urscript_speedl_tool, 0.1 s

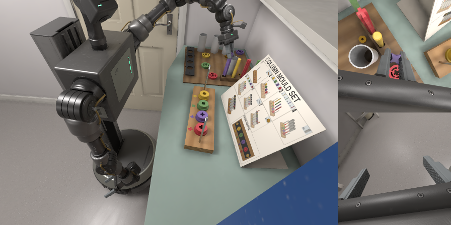R -374 1120 347, -81 37 -46, -32 39 87, 110. L 354 455 846, 32 86 -39, -77 0 -63, 17. Base. Camera 1487, 2 74 67, 100 -2 0

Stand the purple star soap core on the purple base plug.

speedl(in_tool([0.000, 0.000, 0.000, 0.00, 0.00, 0.00]), a=5) # right
rq_move(0) # right
speedl(in_tool([0.099, 0.167, -0.012, -0.02, 0.01, 0.04]), a=5) # left
rq_move(225) # left
set_base([0.000, 0.000, 0.00])
